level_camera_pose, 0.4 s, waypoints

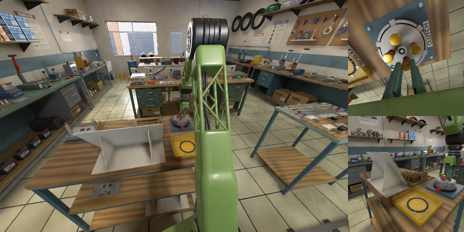R 88 527 846, 0 100 0, -6 0 100, 20. Base. Head -22 32. Camera 623, 0 54 84, 100 0 0
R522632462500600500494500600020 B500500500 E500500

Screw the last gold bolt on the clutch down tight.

R522632462500600500557500582000
